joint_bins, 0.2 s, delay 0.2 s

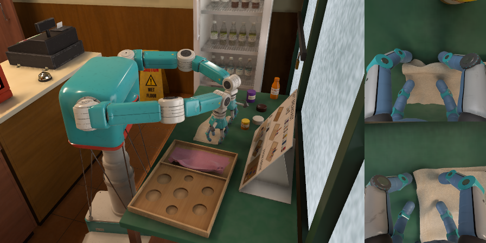R joints 98 18 -94 55 108 -76 -63, 544 -24 20, -4 0 -100, -45 89 2, 55, tips 0 -34 123, 34 0 123, 0 34 123, -34 0 123. L joints 91 28 -88 51 -79 82 -24, 596 153 17, -5 2 -100, 46 -89 -4, 55, tips 0 34 123, 34 0 123, 0 -34 123, -34 0 124. Torso joints 349. Base. Camera 520 -1123 841, -11 83 -55, 99 11 -3

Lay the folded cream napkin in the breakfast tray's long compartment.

128 127 128 127 128 128 128 112 128 128 128 128 128 128 128 128 128 128 128 128 128 128 128 128 128 128 128 111 128 128 128 128 128 128 128 128 128 128 128 128 128 128 128 128
